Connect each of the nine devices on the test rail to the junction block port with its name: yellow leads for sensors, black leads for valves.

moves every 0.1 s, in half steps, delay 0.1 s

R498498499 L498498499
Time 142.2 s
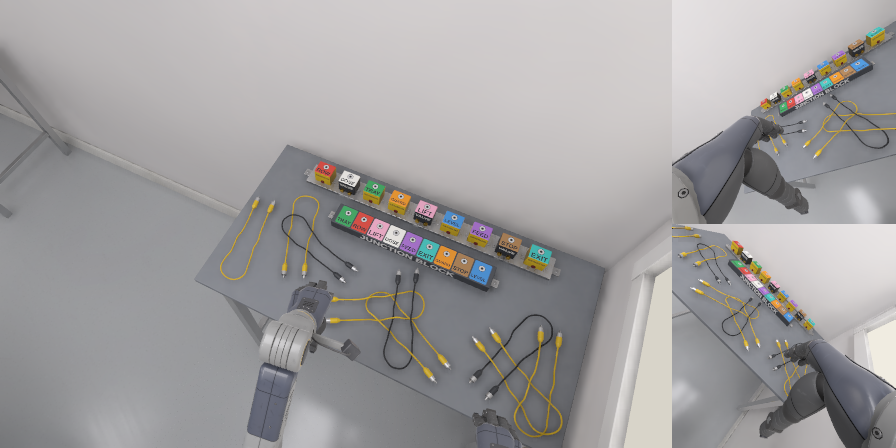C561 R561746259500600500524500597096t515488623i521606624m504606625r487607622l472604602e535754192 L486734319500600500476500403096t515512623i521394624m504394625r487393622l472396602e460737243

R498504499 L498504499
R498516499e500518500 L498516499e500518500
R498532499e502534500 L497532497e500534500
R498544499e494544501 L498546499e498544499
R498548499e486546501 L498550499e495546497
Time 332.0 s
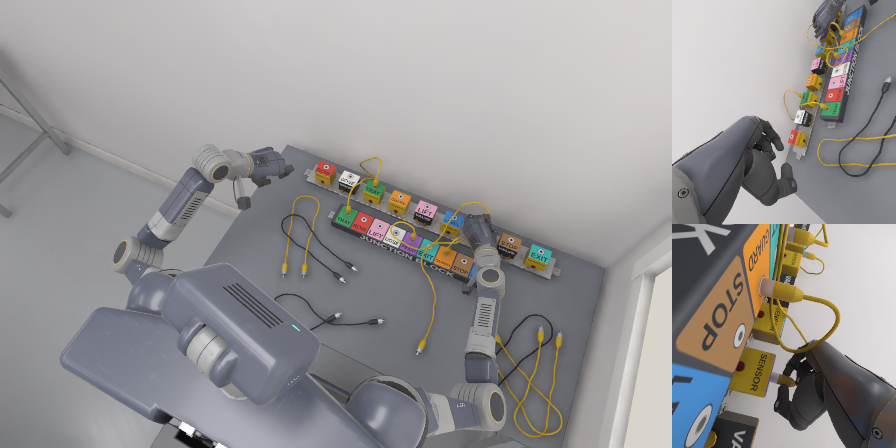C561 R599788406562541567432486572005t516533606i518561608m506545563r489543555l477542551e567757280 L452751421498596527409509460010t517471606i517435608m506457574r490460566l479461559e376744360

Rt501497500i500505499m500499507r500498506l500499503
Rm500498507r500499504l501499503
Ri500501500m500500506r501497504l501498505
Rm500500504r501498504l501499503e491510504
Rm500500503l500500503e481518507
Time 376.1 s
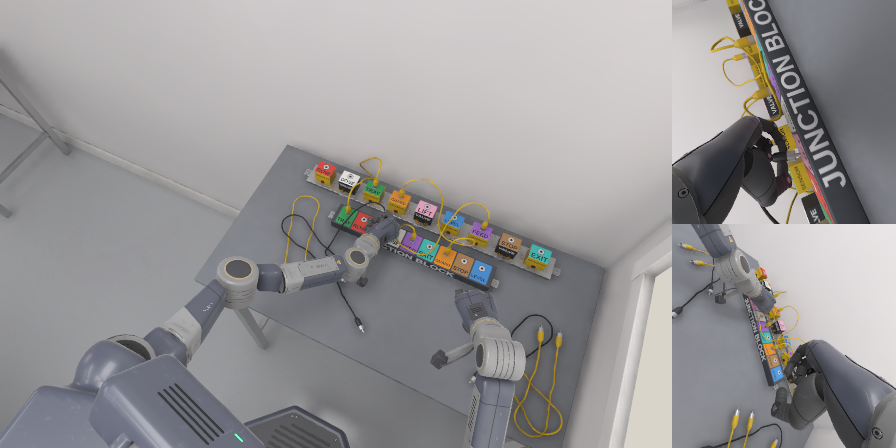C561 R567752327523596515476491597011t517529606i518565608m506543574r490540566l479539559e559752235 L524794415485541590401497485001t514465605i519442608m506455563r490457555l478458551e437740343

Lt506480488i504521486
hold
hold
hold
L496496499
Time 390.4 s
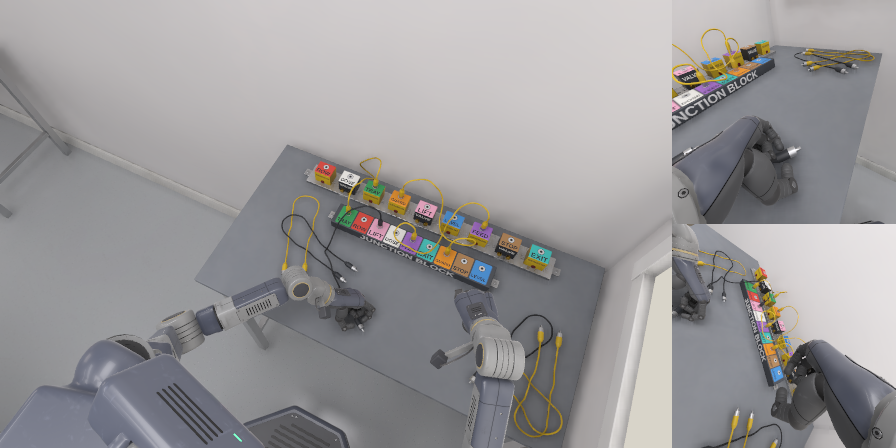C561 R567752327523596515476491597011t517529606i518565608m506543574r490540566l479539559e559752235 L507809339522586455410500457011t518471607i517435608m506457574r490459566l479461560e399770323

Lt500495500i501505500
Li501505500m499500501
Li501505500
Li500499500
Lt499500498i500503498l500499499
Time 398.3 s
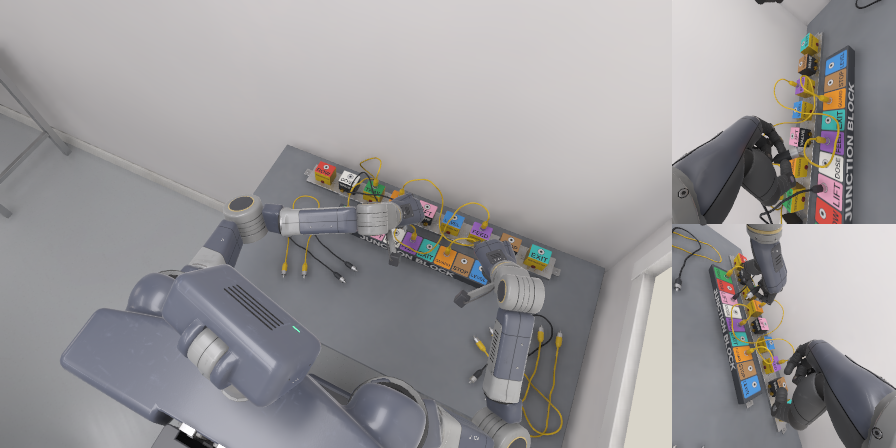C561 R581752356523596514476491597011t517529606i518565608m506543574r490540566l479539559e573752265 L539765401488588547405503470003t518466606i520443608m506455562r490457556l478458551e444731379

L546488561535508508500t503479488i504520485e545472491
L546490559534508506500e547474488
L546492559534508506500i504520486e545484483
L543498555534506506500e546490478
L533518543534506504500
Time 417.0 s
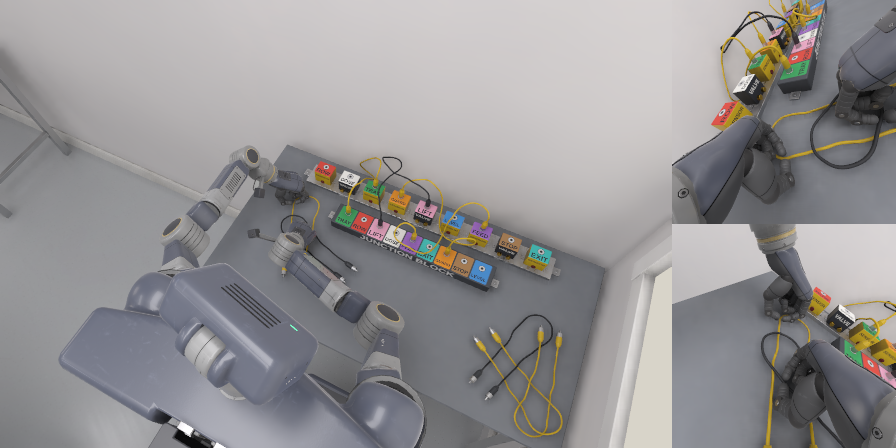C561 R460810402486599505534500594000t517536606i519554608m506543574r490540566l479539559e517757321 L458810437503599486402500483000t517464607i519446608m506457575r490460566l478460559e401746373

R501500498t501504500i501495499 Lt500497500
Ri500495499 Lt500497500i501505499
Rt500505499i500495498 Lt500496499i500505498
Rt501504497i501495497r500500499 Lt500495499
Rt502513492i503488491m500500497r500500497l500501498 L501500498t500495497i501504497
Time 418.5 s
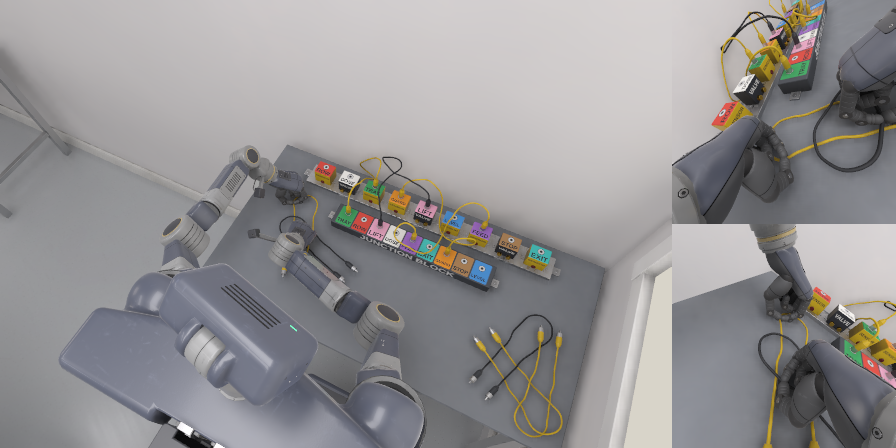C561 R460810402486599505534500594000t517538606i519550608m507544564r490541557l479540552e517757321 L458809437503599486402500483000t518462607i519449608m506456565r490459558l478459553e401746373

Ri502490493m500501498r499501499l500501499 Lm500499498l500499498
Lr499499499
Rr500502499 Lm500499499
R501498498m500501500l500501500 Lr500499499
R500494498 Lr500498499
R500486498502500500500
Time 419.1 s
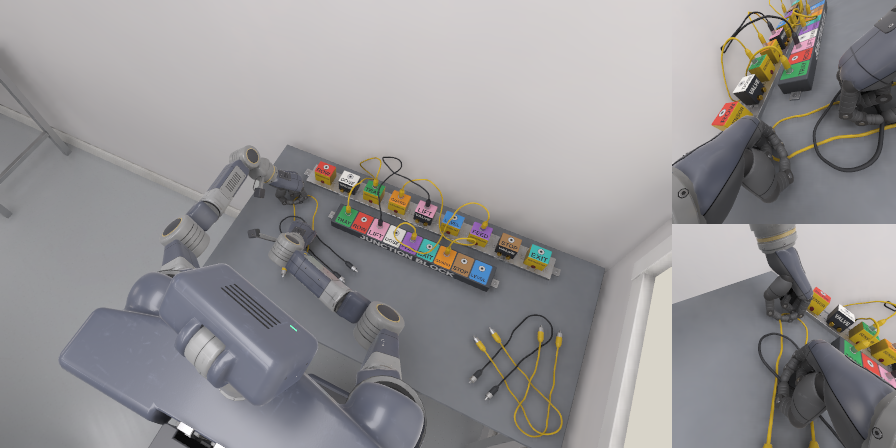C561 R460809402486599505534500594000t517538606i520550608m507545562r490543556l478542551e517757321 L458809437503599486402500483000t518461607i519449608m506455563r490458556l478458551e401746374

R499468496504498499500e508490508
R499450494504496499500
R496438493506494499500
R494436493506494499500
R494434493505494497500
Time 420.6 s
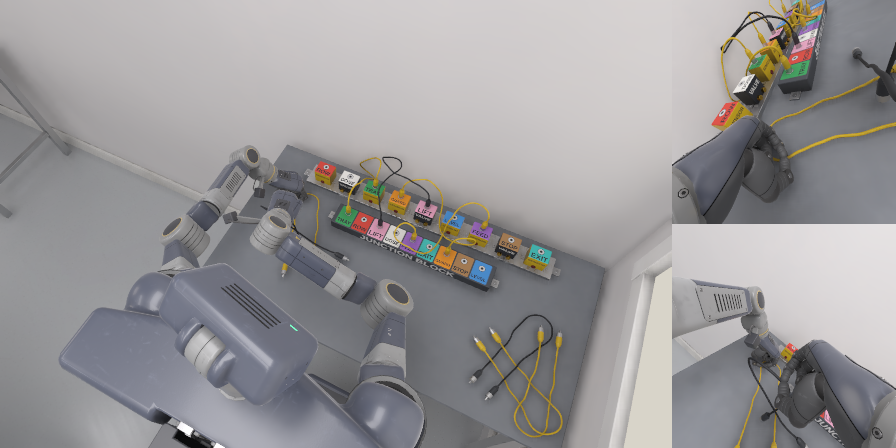C561 R455757399490597522520480596000t517538606i520550608m507545562r490543556l478542551e521744331 L458809437503599486401500483000t518461607i519449608m506455563r490457556l478458551e401746373

R488414486514494499500e499462521
R488414486514492497500
R488412486514492497500
R489412488514494499500
R488414486514494499500
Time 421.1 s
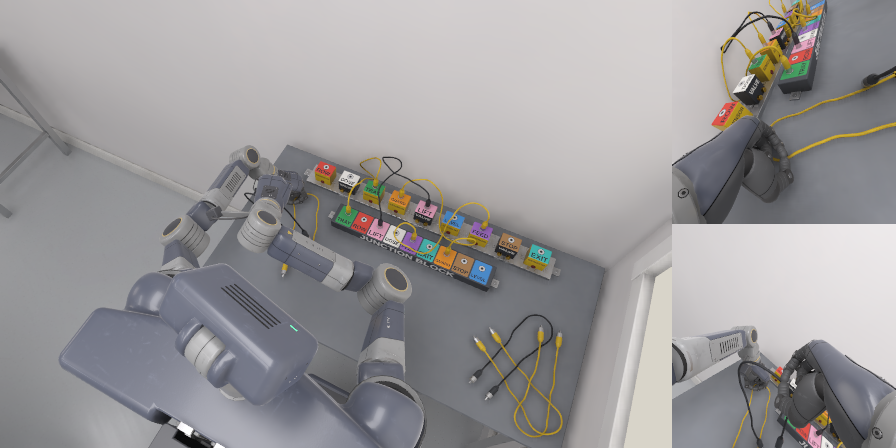C561 R451730396490593536512466593000t517538606i520550608m507545562r490543556l478542551e519733336 L458809437503599486402500483000t518461607i519449608m506455563r490457556l478458551e401746374

R490414486516494498500e494454516
R488414486516492500500
R491420488512492499500
R491430490510494500500
R494452491508498500500
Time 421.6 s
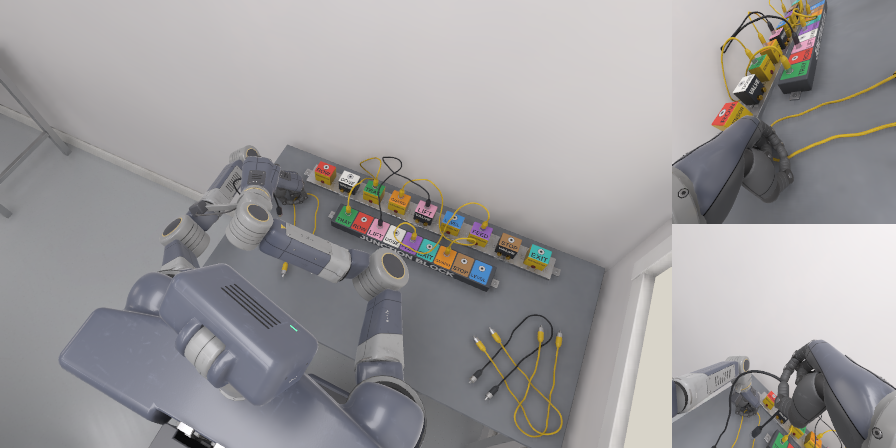C561 R448710394489588545506455589000t517538606i520550608m507545562r490543556l478542551e516722339 L458809437502599486402500483000t518461607i519449608m506455563r490457556l478458551e401746373

R499476494506498500500
R501490498
R501498498500500500500
hold
hold
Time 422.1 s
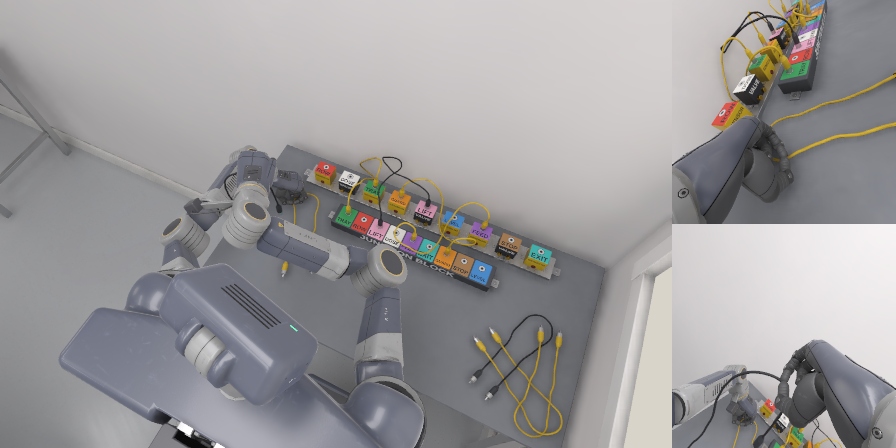C561 R448707394489587547506453588000t517538606i520550608m507545562r490543556l478542551e516721340 L458809437502599486402500483000t518461607i519449608m506455563r490457556l478458551e401746373

hold
hold
hold
hold
hold
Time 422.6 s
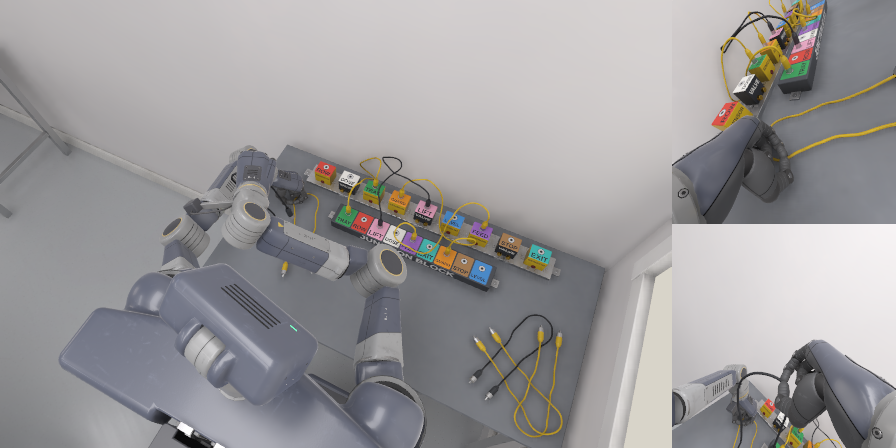C561 R448707394489587547506453588000t517538606i520550608m507545562r490543556l478542551e516721340 L458809437502599486402500483000t518461607i519449608m506455563r490457556l478458551e401746373

hold
hold
hold
hold
hold
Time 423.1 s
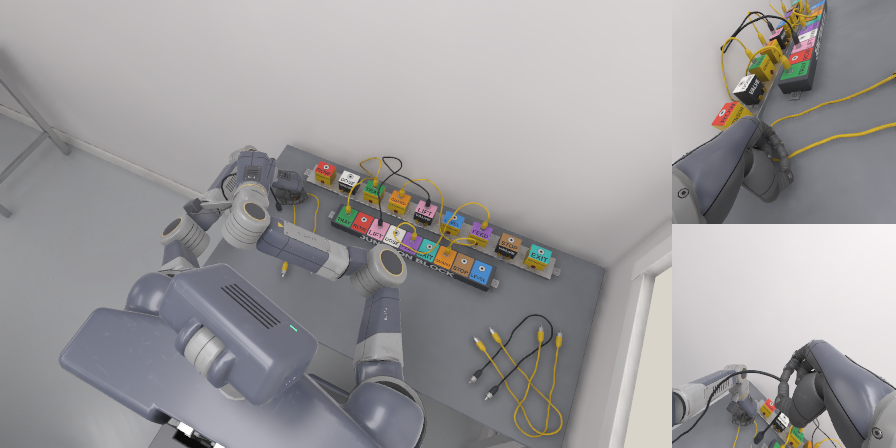C561 R448707394489587547506453588000t517538606i520550608m507545562r490543556l478542551e516721340 L458809437502599486402500483000t518461607i519449608m506455563r490457556l478458551e401746373

hold
hold
hold
hold
hold
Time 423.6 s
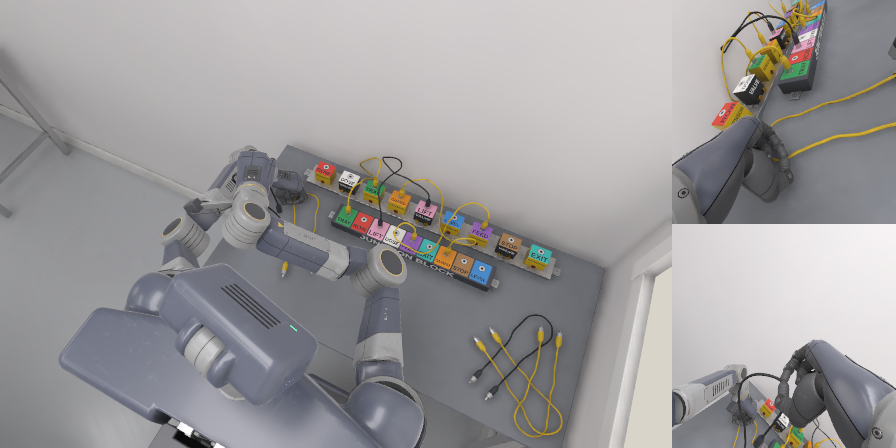C561 R448707394489587547506453588000t517538606i520550608m507545562r490543556l478542551e516721340 L458809437502599486402500483000t518461607i519449608m506455563r490457556l478458551e401746373

hold
hold
hold
hold
hold
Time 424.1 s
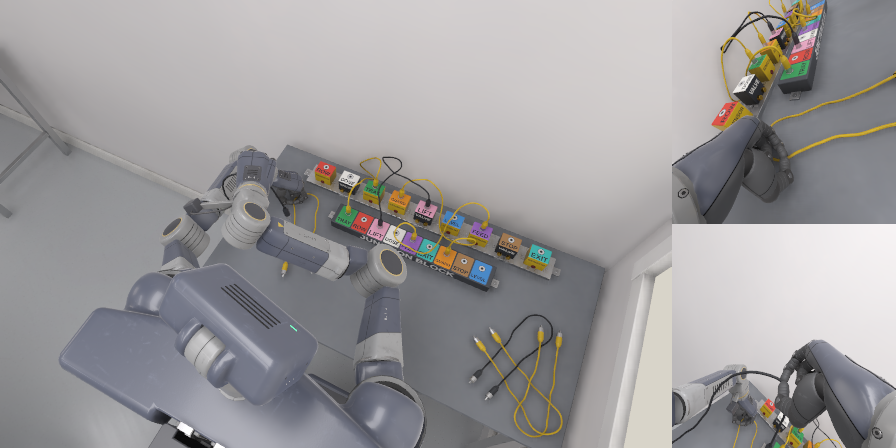C561 R448707394489587547506453588000t517538606i520550608m507545562r490543556l478542551e516721340 L458809437502599486402500483000t518461607i519449608m506455563r490457556l478458551e401746373

hold
hold
hold
hold
hold
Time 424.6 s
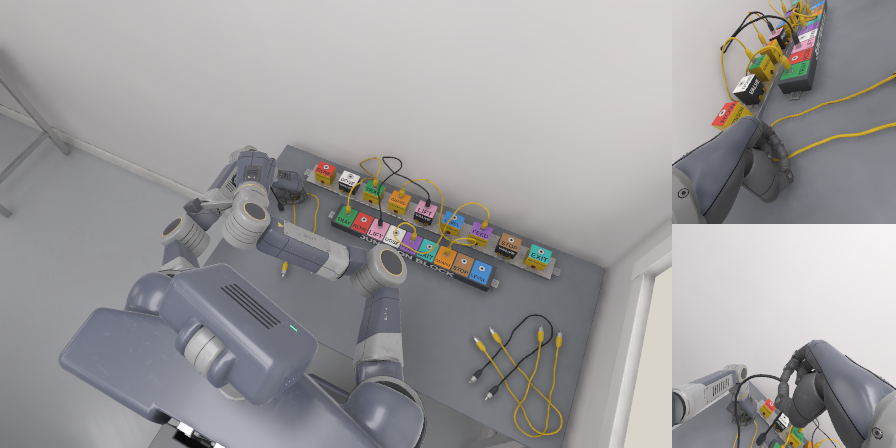C561 R448707394489587547506453588000t517538606i520550608m507545562r490543556l478542551e516721340 L458809437502599486402500483000t518461607i519449608m506455563r490457556l478458551e401746373

hold
hold
hold
hold
hold
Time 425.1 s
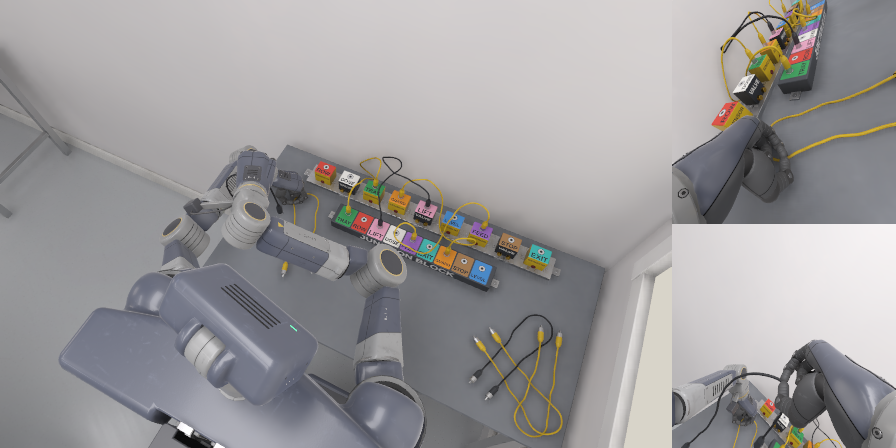C561 R448707394489587547506453588000t517538606i520550608m507545562r490543556l478542551e516721340 L458809437503599486402500483000t518461607i519449608m506455563r490457556l478458551e401746373

hold
hold
hold
hold
hold
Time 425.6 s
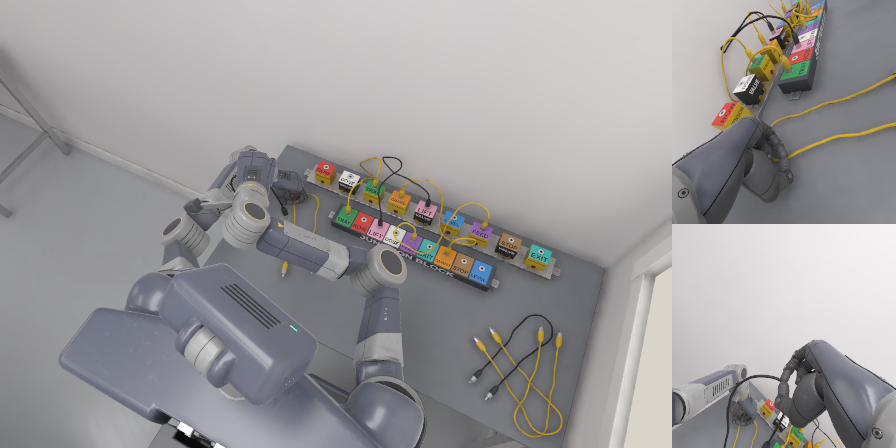C561 R448707394489587547506453588000t517538606i520550608m507545562r490543556l478542551e516721340 L458809437502599486402500483000t518461607i519449608m506455563r490457556l478458551e401746373

hold
hold
hold
hold
hold
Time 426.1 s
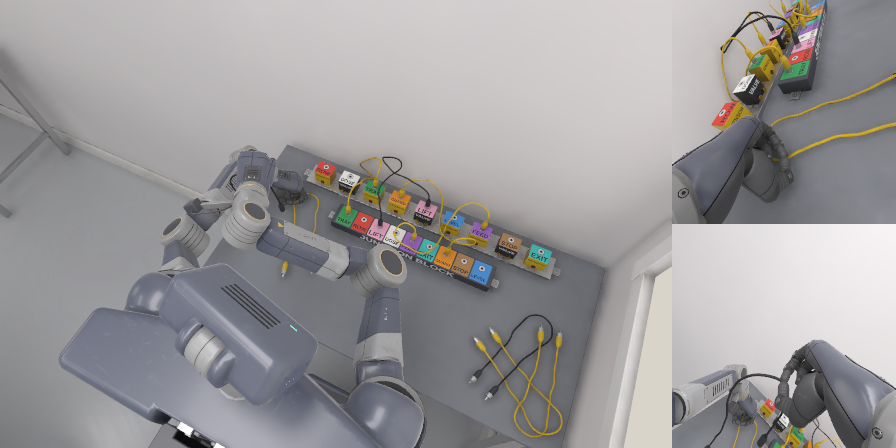C561 R448707394489587547506453588000t517538606i520550608m507545562r490543556l478542551e516721340 L458809437503599486402500483000t518461607i519449608m506455563r490457556l478458551e401746373

hold
hold
hold
hold
hold
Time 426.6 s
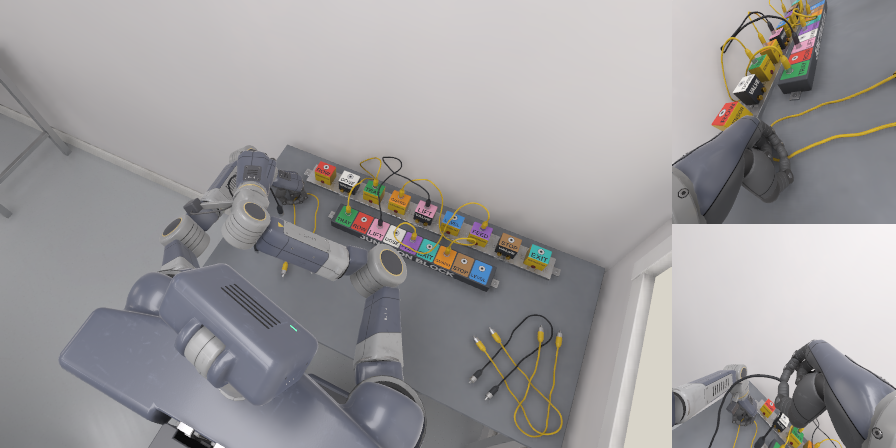C561 R448707394489587547506453588000t517538606i520550608m507545562r490543556l478542551e516721340 L458809437502599486402500483000t518461607i519449608m506455563r490457556l478458551e401746373

hold
hold
R499500496500498500500
R492502494498496500500
R478508487494488500500
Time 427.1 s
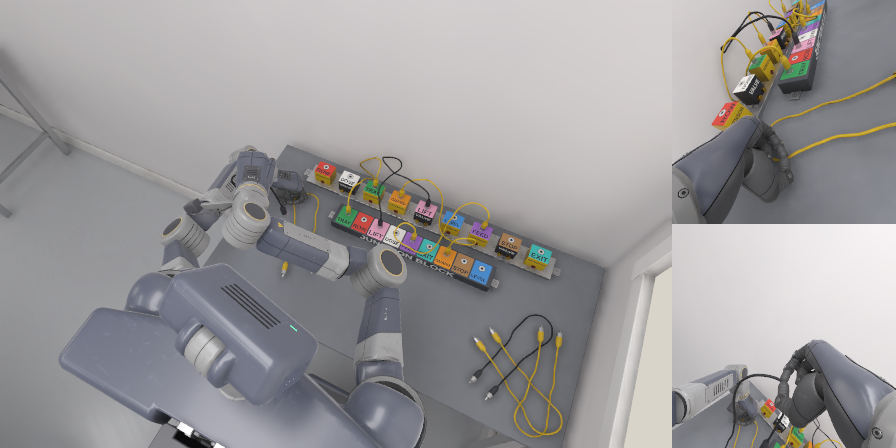C561 R447707393488588547504454589000t517538606i520550608m507545562r490543556l478542551e516721340 L458809437502599486402500483000t518461607i519449608m506455563r490457556l478458551e401746374

R464514478487478499500
R456520474485472500500
R460524471485472500500e498508499
R488532468485474498500
R519538468487478499500
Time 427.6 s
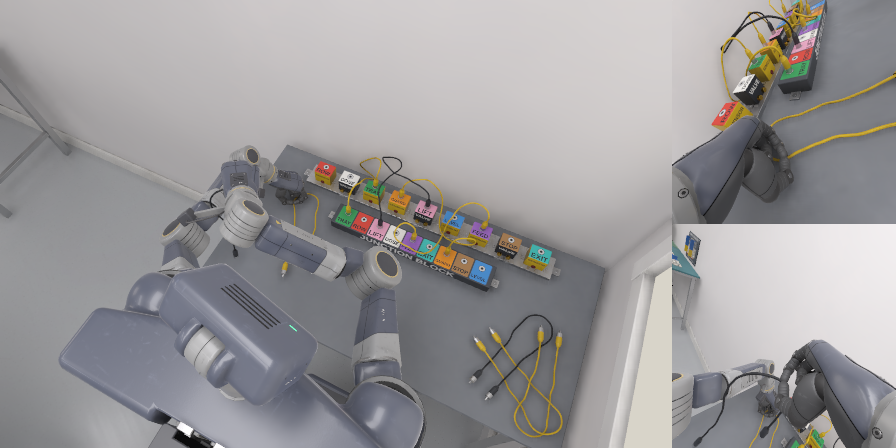C561 R438714386480593531482466592000t517538606i520550608m507545562r490543556l478542551e515724339 L458809437503599486402500483000t518461607i519449608m506455563r490457556l478458551e401746374

R546546468491482498500t502513493i503488492
R560548467493486498500t502511494i502490493
R564550466491486498500t502512493i503489492
R564550467491486498500t502515492i503487491
R564550467493486498500t502517490i503485489
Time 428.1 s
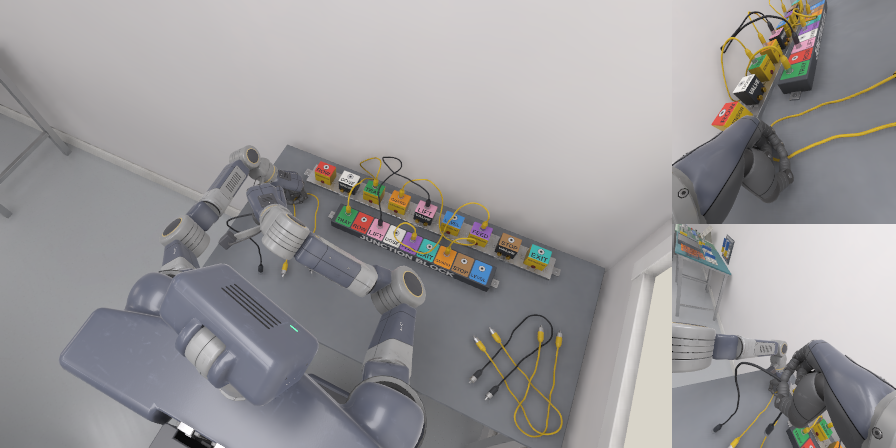C561 R453728377478595520468474591000t517538606i519550608m507545562r490543556l478542551e530739332 L458809437502599486402500483000t518461607i519449608m506455563r490457556l478458551e401746374

R564550467493486496500t502513493i503489492e561548454
R564552467493486496500t502511494i502490493e557544449
R564552466493486496500t502512493i503489492e552546444
R564550466493486496500t501511494i502490493
R564550467493486496500t502512493i503489492
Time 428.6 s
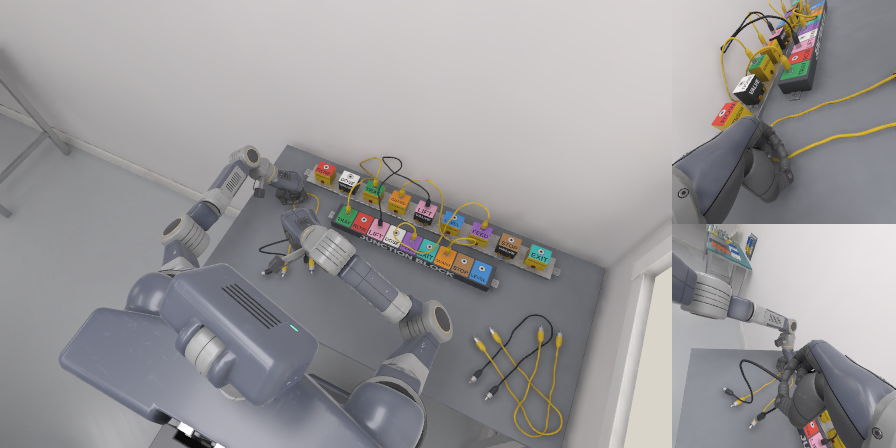C561 R472744367479597510454481587000t517538607i519551608m507545562r490543556l478542551e545752317 L458809437503599486402500483000t518461607i519449608m506455563r490457556l478458551e401746373

R562554468493488496500t502512494
R558558469493488496500i502490493
R555562472493488496500
R551564473495490497500
R549566473495490497500t502511494
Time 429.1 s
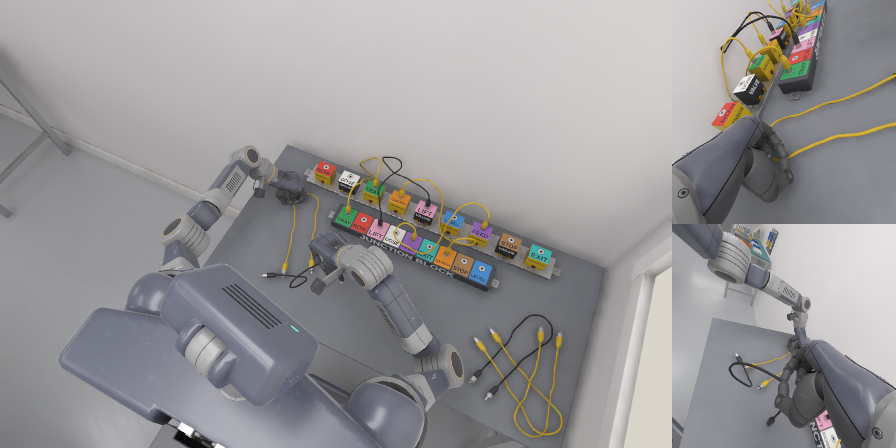C561 R486760360481598503445487583000t517538607i520551608m507545562r490543556l478542551e549765295 L458809437503599486401500483000t518461607i519449608m506455563r490457556l478458551e401746374

R549568475495490495500
R548570476495490495500
R548570476497490497500e481528431
R548570476497492497500
R548570476495492495500
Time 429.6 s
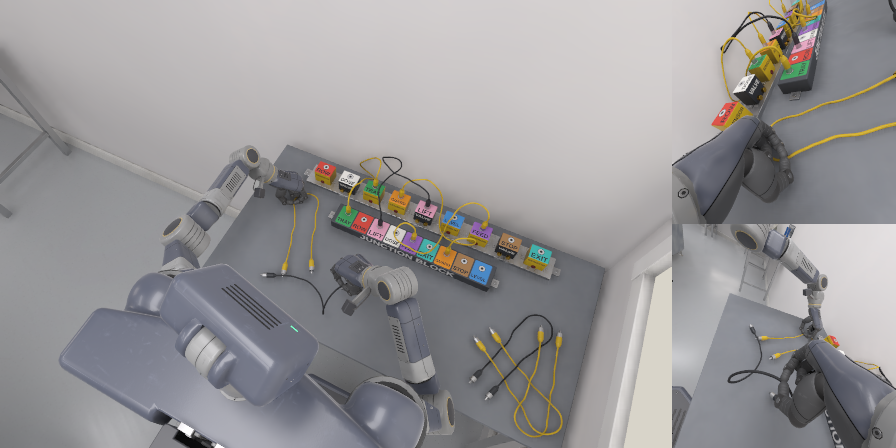C561 R501781353484599497437492577000t517538607i520551608m507545562r490543556l478542551e543775275 L458809437503599486402500483000t518461607i519449608m506455563r490457556l478458551e402746374

R547570474495490495500
R549568473497490495500
R547568474497490495500
R548568476497490495500t502513492i502488491
R542562479497490495500t502511494i502489493
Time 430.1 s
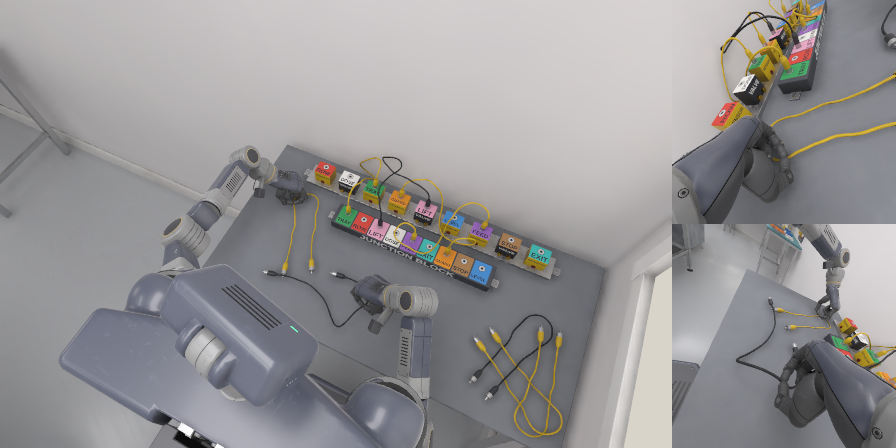C561 R514801346488599492430498571000t517538606i520551608m507545562r490543556l478542551e532779264 L458809437503599486401500483000t518461607i519449608m506455563r490457556l478458551e402746374

R536552481497492497500
R523532486498496499500
R511514493
R503504497500500498500
hold
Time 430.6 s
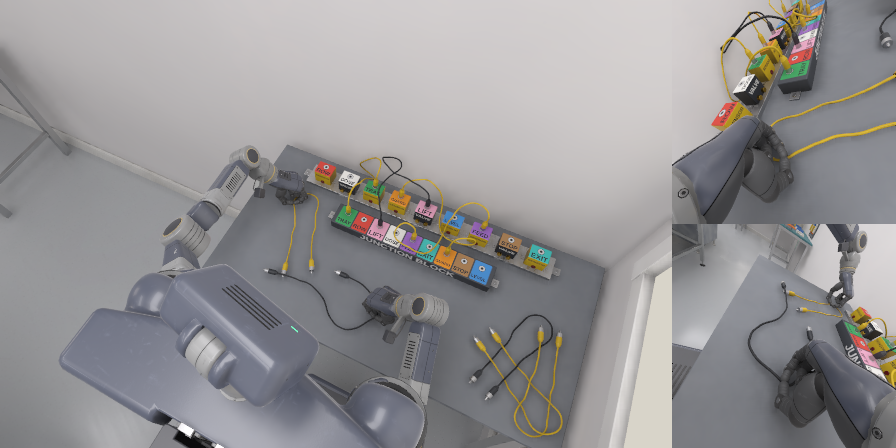C561 R518807344490599490428500569000t517538607i519551608m507545562r490543556l478542551e528780262 L458809437502599486402500483000t518461607i519449608m506455563r490457556l478458551e402746374

hold
Ri502490493 Lt503478484
Rt501503498i501499497m500500502r500499502l500499501 Lt502487492i503510491m500500502r500501502l500501501
Rt499489503i498516501m500498506r500499503l501498505 Lt499505501i499489500m500500504r500501504l501502505
Rt498479502i496527501m500497509r500498508 Lt497521502i497474501m500502508r500503507l501503506
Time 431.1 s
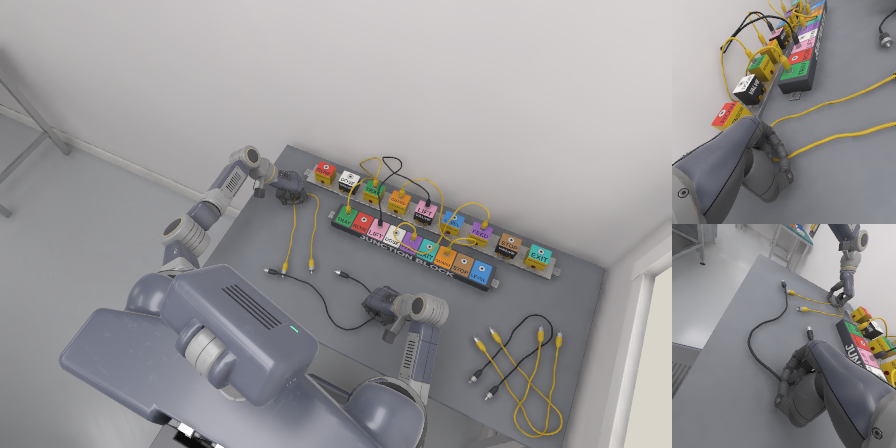C561 R518807344490599490428500569000t517536607i519555608m507545565r490542558l478541553e529780262 L458810437502599486401500483000t518461606i519447608m506455565r490458558l478459553e402746374

Rt498479502i496525501m499499508r500499505 Lt497525503i496473501m500501508r500502507l501502506
Rt499486501i498514500m499500506l500500502 Lt498523501m500500507r500501505
Rt500494500m500501503r500500502l500500502 Lt499517499i499492499r500500502
R500500498t500498499 Lt499512498i500499500r500500502l500500501
Rr500500502l500500502 L497500497t500509499l500500501
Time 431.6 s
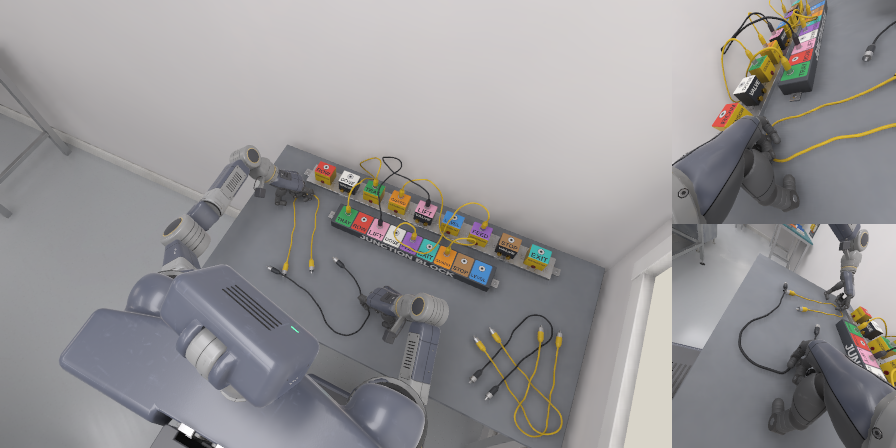C561 R518807344490599490428500569032t516514609i516580609m506544574r490541564l478540558e528780262 L459809437502599486401500483037t514490608i515420609m506456574r490460566l479461559e402746374

R500496498r500500502 L497498497r500500501
R500488498 L497492497t501503498
R500468498r500499501l500499501 L497472497t501500498
R499446496e546488509 L500448498t501495499
R501422496l501499501e562482517 L501422498t501494499
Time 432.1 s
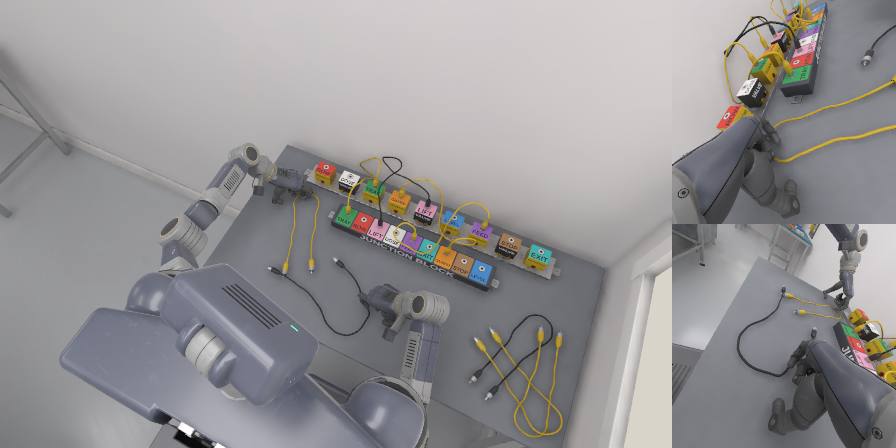C561 R518800344490599490428500569032t516515608i516580609m506544574r490540566l478539559e533779263 L458803437503599486402500483037t515490608i516420609m506456574r490460566l479461559e399745374

R501406498 L501404498t500495500
R500400498 L501394498
R500406498 L500390498e482454517
R500434498 L499394496
R501466496 L499406496
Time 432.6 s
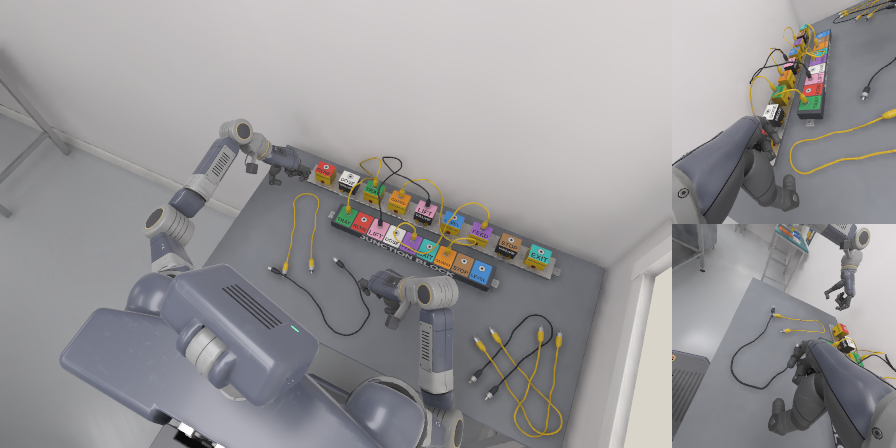C561 R518776344491599490428500569032t516515608i516580609m506544574r490540566l479539560e550772272 L458775437502599487402500483032t515485608i516420609m506456574r490460566l479461559e393735377

R501488496 L501436496
R501496498 L501466498
L501488498
L501496498
hold
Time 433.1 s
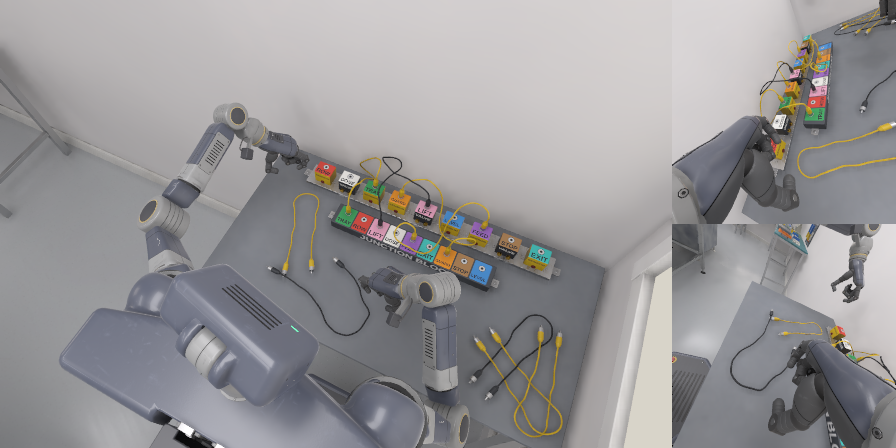C561 R518774344490599490428500569032t516515608i516580609m506544574r490540566l479539560e551771273 L459766437502599486402500483032t515485608i516420609m506456574r490460566l479461559e393731378

hold
R506498499t501508498i501492498 L500500490500502500500t502492498i501509499
R516494500502504500500t502512498i502488498 L499504480496504499500t502488498i502512499
R540484504507512496500i501490499 L500510457489510499500
R564476509511518493500t501508500 L499516430485518498500t501493499i501506499e486518487
R581470513512522491500t500502500i500500501 L499520412481522499500t500502500i500502499
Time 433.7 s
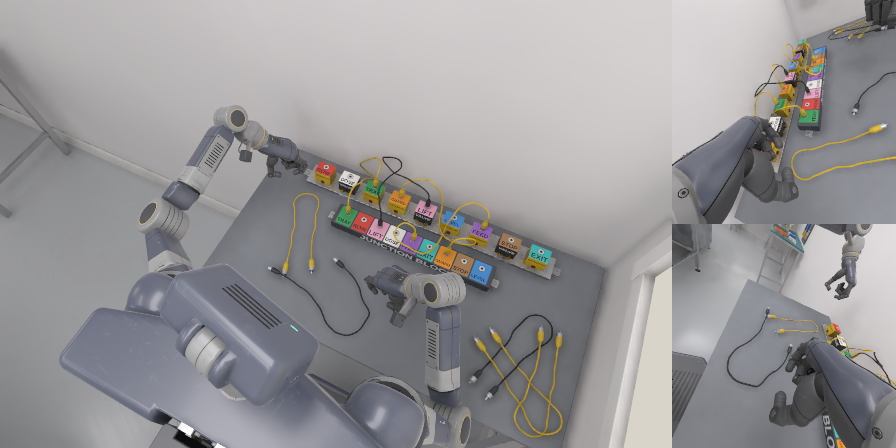C561 R525772345492599494432499574015t517526606i517568607m506544574r490540566l479539560e553770272 L458767430502598481401500489016t517474606i517432608m506456574r490460566l479461559e391734376

R590466515514524488500t499498499i501495498m500500499r500500499l500500499 L499522403477524500500t500498498i501508496m500500498r500500498l500499498
R593464516515524486500t499497500i500497500m499500500r499500500 L500524401475524500500t500501500i500502500m500501500r499500500l501500500
R593466516513526486500t500501500i500499500e531476492 L501528405476524502500t501497500r500500501l500500501e495530481
R593466516513526486500t501509497i501492497m500500498r500501498l500500499 L500538418480520503500t500495499i500503500m499500500r500499500l500500501e498528482
R593466516513526486500t501502500i500499500m501500500r500501500l500500501 L499550430484516502500t501488495i502511495m500500497r500500497l500500498e501530481
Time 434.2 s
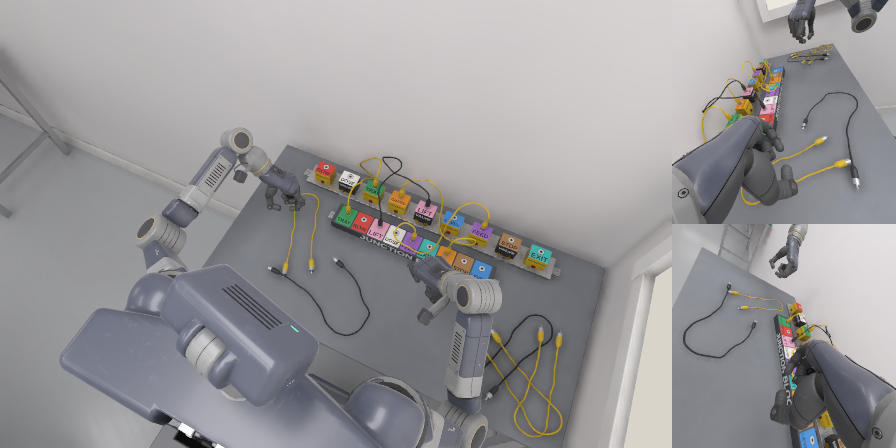C561 R551763350503600507451495587013t517527606i517565607m506543574r490540566l479539559e561765270 L458775404495592461401500511011t518472606i518436607m506457574r490460566l479461559e388743370

R591466516511526485500t501504499i501495499m501500500r500500499l500501500 L499562447488514501500t500500501i500498501m500499500r500500501l501500500
R589466517511526485500t500498502i499504502m500500502r500500501l500500501 L499570461490510500500r500500501l500500501
R582468516509524485500 L500570467492508502500m500500502
R571472513507520486500r500500501 L501560473494506501500
R545482507506514490500t500499500 L500538482496504501500t500501500
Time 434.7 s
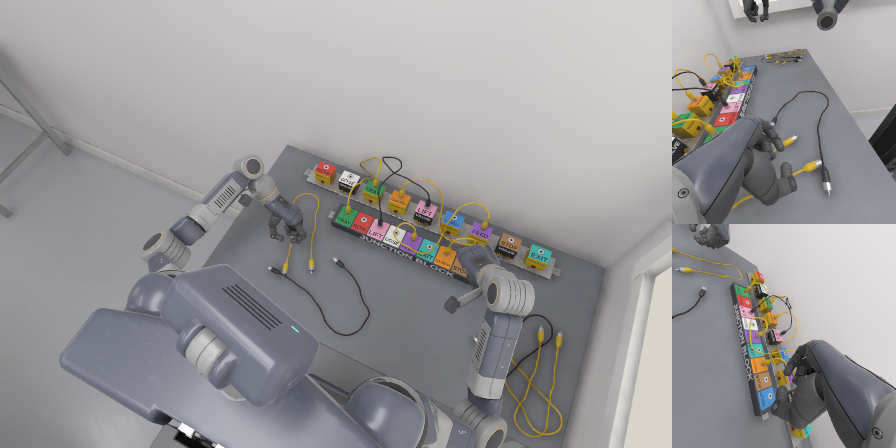C561 R578753356520597514473492596010t517529607i517565608m506543575r490540566l478539560e567758270 L458794391489587452402500522010t518471607i518435608m506456574r490460566l478461560e390752364

R519492503 L498518490
R506496500501502498500 L499506496
hold
hold
hold
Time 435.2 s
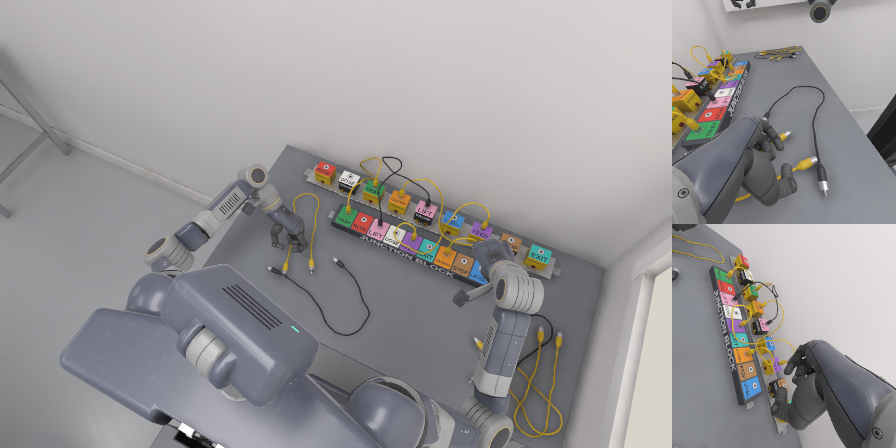C561 R581752357523596515476491597010t517529606i517565608m506543575r490540566l478539560e568758271 L458797390488587452403500523011t518471606i518435608m506457574r490460566l478461560e391753364

hold
hold
L498500499
hold
R498500499 L498500499
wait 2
L496506491
L493514479e488508486
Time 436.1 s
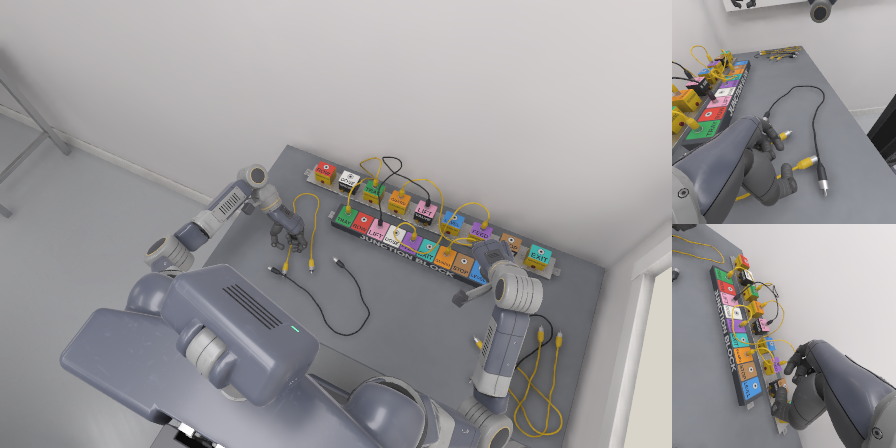C561 R580752357523596515476491597010t517529606i517565608m506543575r490540566l478539560e568758271 L457797389488587452403500523011t518471606i518435608m506457574r490460566l478461560e391753363

L487528464500498500500e483518471
L484538454500496500500e482526459
L489540464
L493538481
L496530493
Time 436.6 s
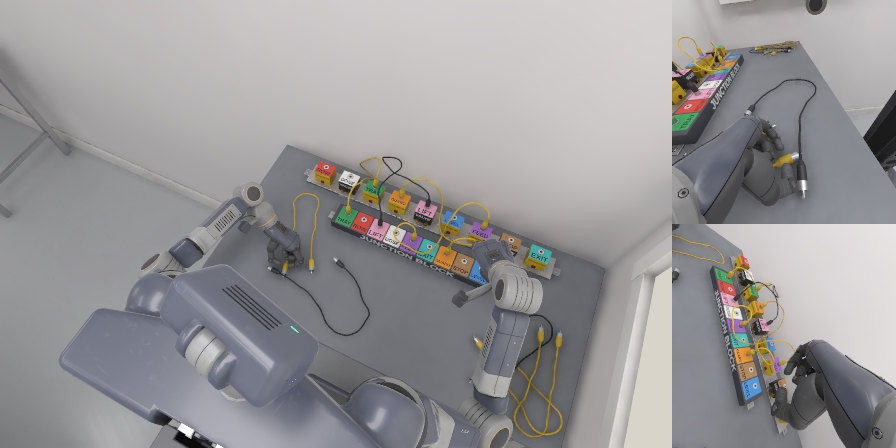C561 R580752356523596515476491597010t517529606i517565608m506543575r490540566l478539560e568758271 L454807381489587451402500521011t518471606i518435608m506457574r490460566l478461560e387759355

L500516498
L500506500
hold
hold
hold
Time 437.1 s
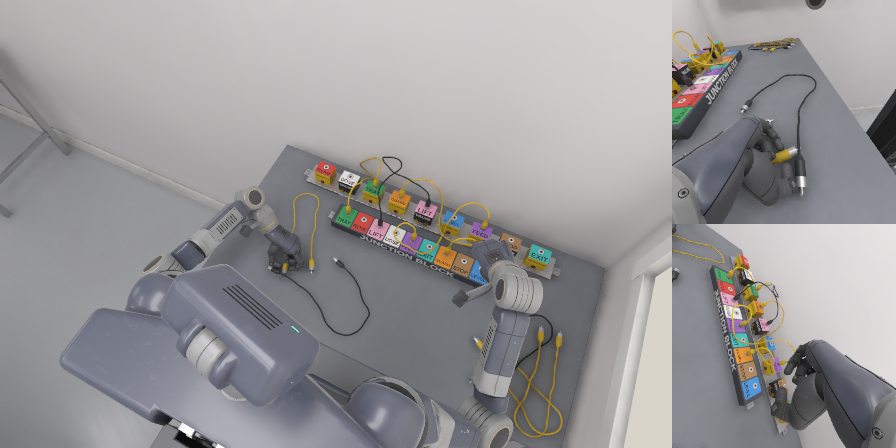C561 R580752356523596515476491597010t517529606i517565608m506543575r490540566l478539560e568758271 L454809381489587451402500521011t518471606i518435608m506457574r490460566l478461560e388759355

Lm500500501
Lt500496500i500504500
Lt500495500i500505500
Li500505500
Li501505500
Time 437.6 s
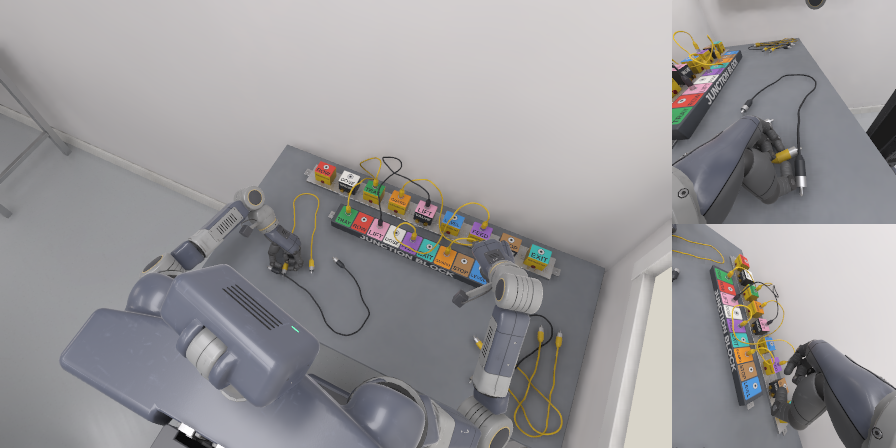C561 R580752357523596515476491597010t517529606i517565608m506543575r490540566l478539560e568758271 L454809381489587451402500521005t518467606i518439608m506457574r490460566l478461560e388759355

Lt500501500i500501500
Lt500498498i501505497m500500499r500500499l501500499
Lt501492495i502509494m500500497r500500497l501500497
Lt501488493i502512493m500500497
Lm500500497r500500497l501500497
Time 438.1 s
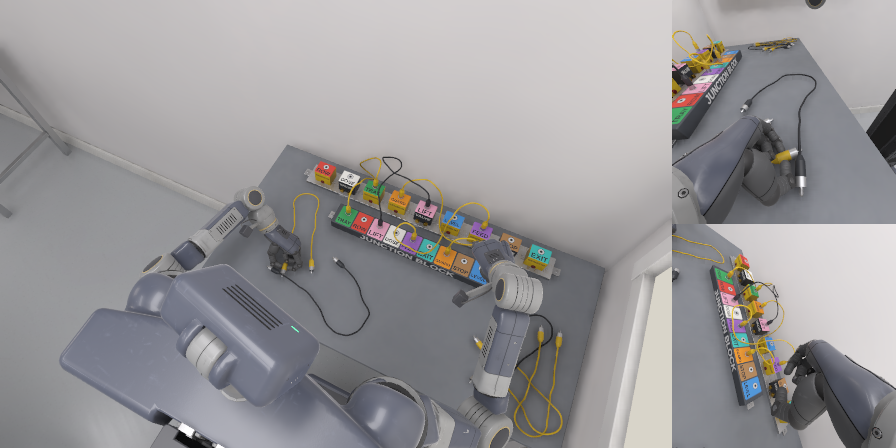C561 R580752357523596515476491597010t517529606i517565608m506543575r490540566l478539560e568758271 L454810381489587451402500521002t518466605i518442606m507457571r490460563l479461557e388759355

Lt501487495i502512495m500500497r500500497
Lm500500497l501500498
Lt502488494m500500497r500500497l500500498
Li503512493m500500497l500500498
hold
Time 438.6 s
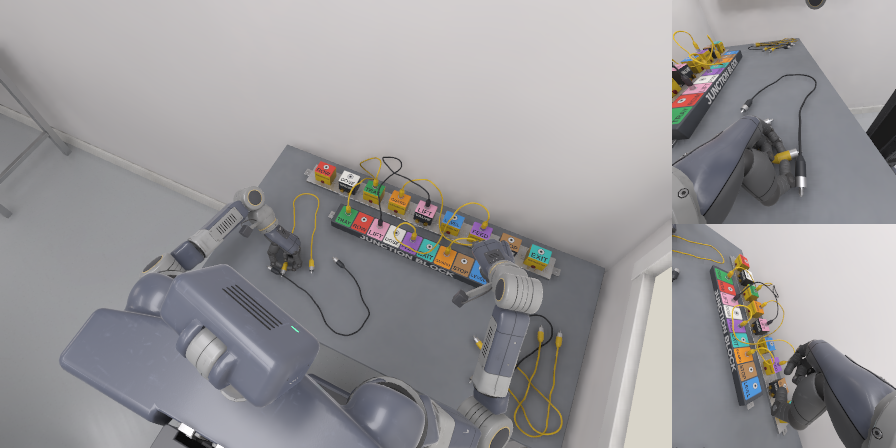C561 R580752357523596515476491597010t517529606i517565608m506543575r490540566l478539560e568758271 L454809381489587451402500521001t518466606i524442608m507457566r490460559l479461554e388759355

Lm500500497r500499497l500499498
Lt501490496i494508496m500499498
Lt501494497i492504498m500499498l500499498
L500500498i495506497m500499499r499499499l500499499
Lt502492496i499509495m500499499
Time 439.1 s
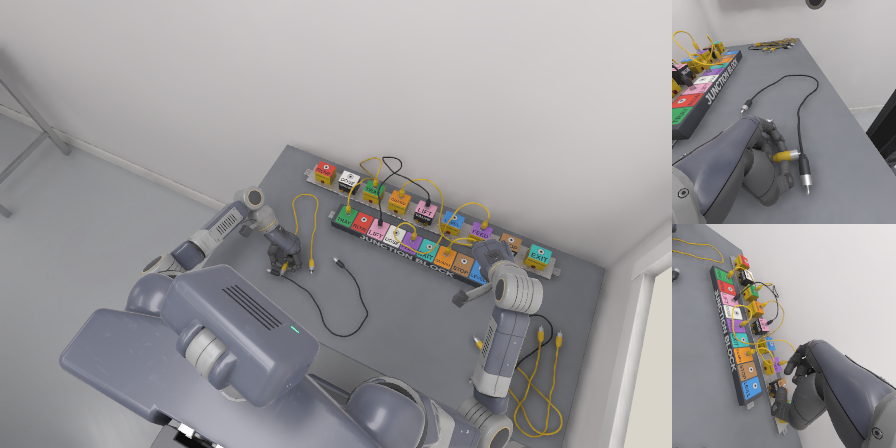C561 R580752356523596515476491597010t517529606i517565608m506543575r490540566l478539560e568758271 L454809381489587451402500521002t517466606i519441608m507456563r490459557l478459551e388759355

Lt502491496i501510495r500498499l500499499
hold
Li502511494
Lt502488494i502513493
L498496499t503483491i504517490
